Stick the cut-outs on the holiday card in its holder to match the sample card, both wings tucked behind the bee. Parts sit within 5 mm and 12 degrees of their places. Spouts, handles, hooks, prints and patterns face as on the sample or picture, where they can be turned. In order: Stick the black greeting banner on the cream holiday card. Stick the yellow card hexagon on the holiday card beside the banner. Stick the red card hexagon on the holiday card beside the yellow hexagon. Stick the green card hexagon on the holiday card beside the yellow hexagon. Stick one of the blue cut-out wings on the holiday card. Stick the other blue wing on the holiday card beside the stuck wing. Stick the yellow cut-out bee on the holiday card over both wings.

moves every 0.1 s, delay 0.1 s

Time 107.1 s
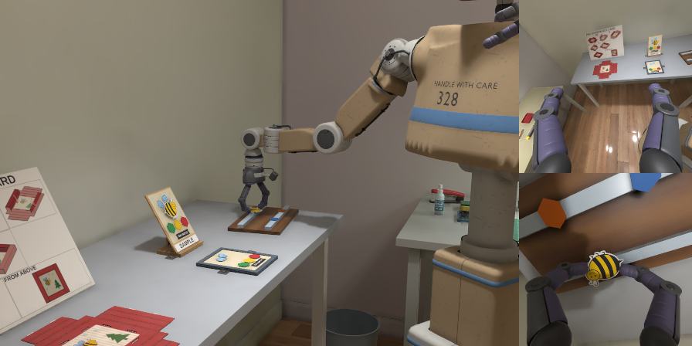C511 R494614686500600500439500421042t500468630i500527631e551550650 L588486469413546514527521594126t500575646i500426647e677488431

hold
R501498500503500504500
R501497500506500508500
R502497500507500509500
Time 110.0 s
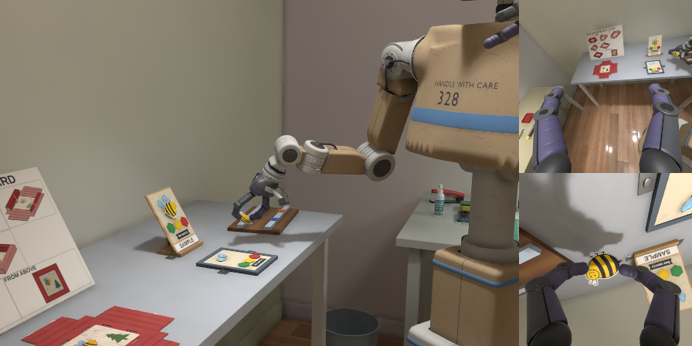C511 R486605621453588511438477425042t500468630i500526631e576567636 L588486469413546514527521594126t500575646i500426647e677488431

R492505448490500483500
R493507450492501482500
R493509452494501482500
R494510459497501482500
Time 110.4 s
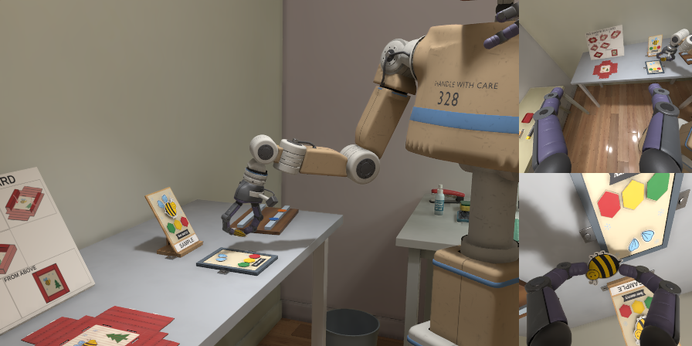C511 R483610598478598501432485428042t500468630i500526631e560562617 L588486469412546514527521594126t500575646i500426647e677488431

R495510467499501483500
R496509478500501486500
R498509487500501490500
R500505495
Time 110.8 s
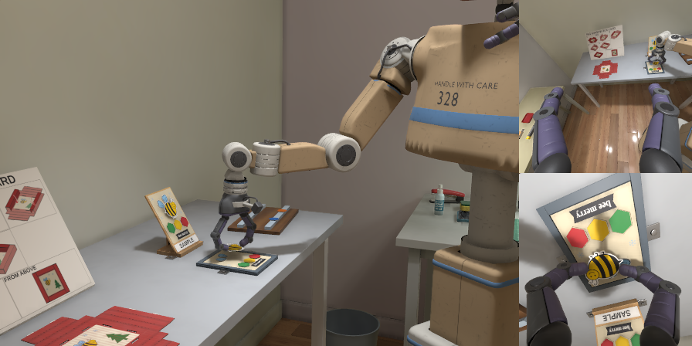C511 R481614587498600501429499429042t500468630i500526631e549554608 L588486469412546514527521594126t500575646i500426647e677488431

hold
hold
hold
hold
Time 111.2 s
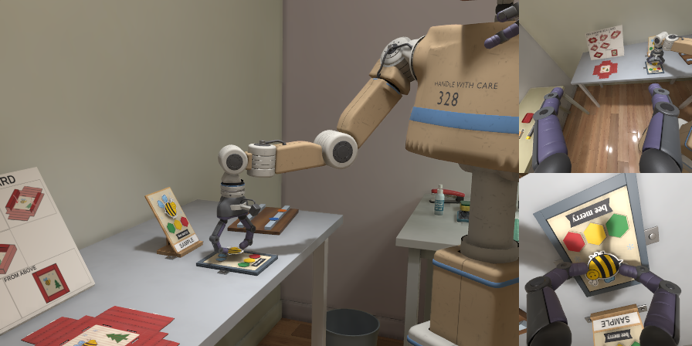C511 R481615586500600500429500430042t500468630i500526631e546552607 L588486469412546514527521594126t500575646i500426647e677488431

hold
R501499501
hold
R501499502
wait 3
R500503500
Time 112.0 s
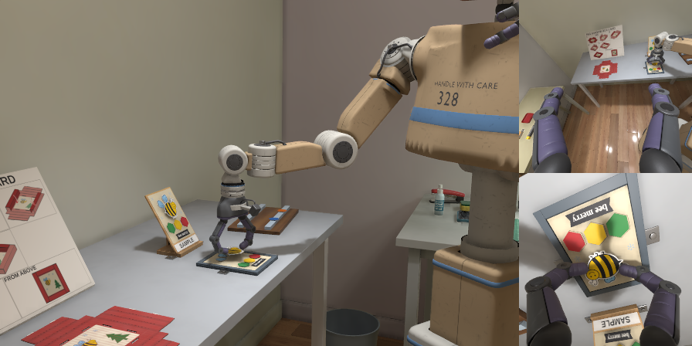C511 R481615587500600500429500430042t500468630i500526631e547552607 L588486469412546514527521594126t500575646i500426647e677488431

R499506500500501500500
R500506500
R500505501
R501505501
